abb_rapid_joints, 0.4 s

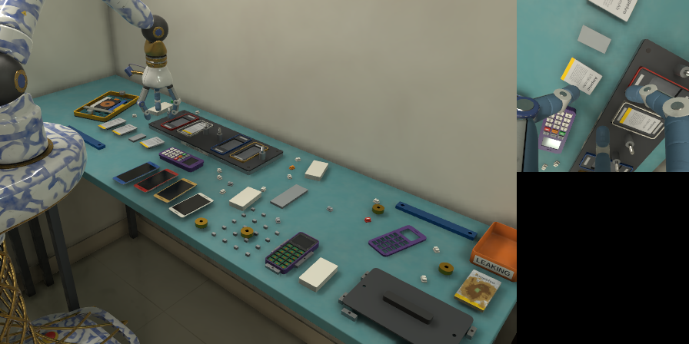R joints -34 46 -37 102 40 46 -18, 526 62 897, -1 4 -100, 99 -11 -1, 61, tips 0 -39 147, 33 19 147, -33 19 147. Torso joints 581. Base. Camera -365 -1036 1516, 67 53 -51, 63 -77 2
MoveAbsJ [-33.6,45.5,-36.9,102.3,39.9,46.3,-17.9], vmax, fine, tool0;
g_MoveTo 60.8;
Set_thumb [0.0,-38.7,146.9];
Set_index [32.9,19.4,147.1];
Set_middle [-33.2,19.0,146.6];
Set_torso [580.9];
Set_base [0.0,0.0,0.0];

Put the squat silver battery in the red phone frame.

MoveAbsJ [-34.9,46.8,-33.7,112.4,45.3,34.8,-19.8], vmax, fine, tool0;
g_MoveTo 60.9;
Set_thumb [0.0,-38.8,146.9];
Set_index [33.0,19.4,147.0];
Set_middle [-33.3,19.0,146.5];
Set_base [0.1,-0.1,0.0];
